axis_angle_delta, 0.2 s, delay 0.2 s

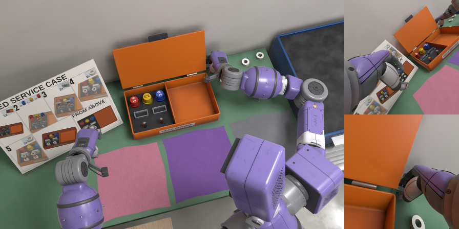R 649 -302 32, 36 4 -93, 74 -62 26, 11, tips 15 33 124, 24 60 126, 6 59 125, -10 40 60. L 590 258 203, 13 -11 -98, -75 64 -17, 37, tips 15 -20 124, 21 -73 126, 4 -73 125, -12 -73 121. Base. Camera 114 297 1300, 33 -25 -91, -64 -77 -3

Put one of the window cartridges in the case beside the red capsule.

right position: -0.5 -0.7 2.5; gripper: 0.0; thumb: 0.1 1.4 -0.4; index: -0.2 -0.7 -0.2; middle: -0.1 -0.6 -0.3; ring: 0.0 0.1 -0.3
left gripper: 3.7; thumb: 0.0 0.0 0.0
base: 0.0 0.0 0.0
